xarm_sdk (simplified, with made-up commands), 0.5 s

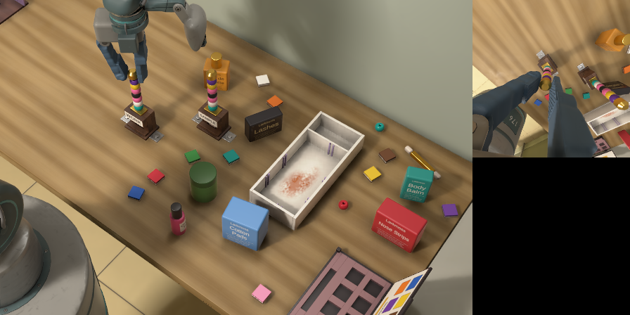R 460 108 167, 1 0 -100, 65 -76 1, 19. Base. Camera -119 -652 1176, 44 39 -81, 66 -75 0
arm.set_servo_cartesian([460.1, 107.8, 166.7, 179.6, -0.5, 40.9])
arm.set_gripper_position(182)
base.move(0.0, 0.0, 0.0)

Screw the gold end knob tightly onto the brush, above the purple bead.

arm.set_servo_cartesian([458.0, 106.6, 166.9, 179.8, -0.4, 28.9])
arm.set_gripper_position(147)
base.move(0.1, 0.2, 0.0)
